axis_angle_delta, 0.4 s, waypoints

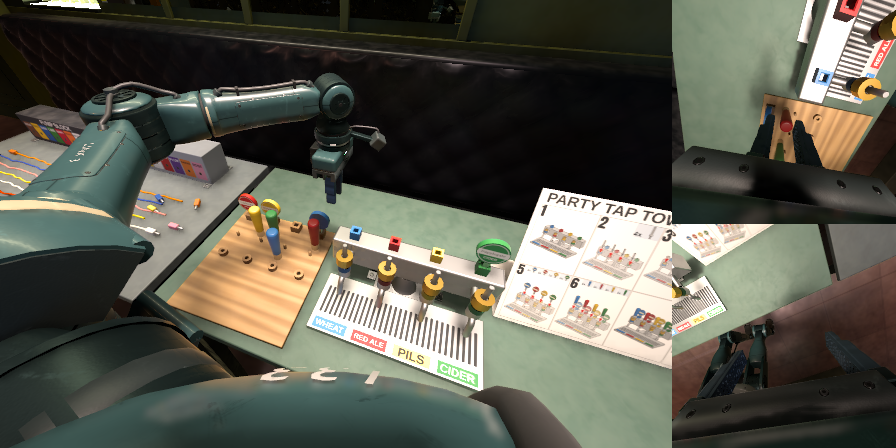R 309 -368 384, 0 0 -100, 0 -100 0, 110. L 503 296 203, 0 0 -100, -98 -20 0, 26. Base. Head 32 45. Camera 99 43 583, 60 37 -71, 52 -85 0

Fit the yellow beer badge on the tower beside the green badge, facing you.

right position: 0.0 0.0 0.0
left position: -0.9 15.1 -3.7; rotation: 0.64 0.38 0.67 0.7
base: 0.0 0.0 0.0
head: -0.1 0.0
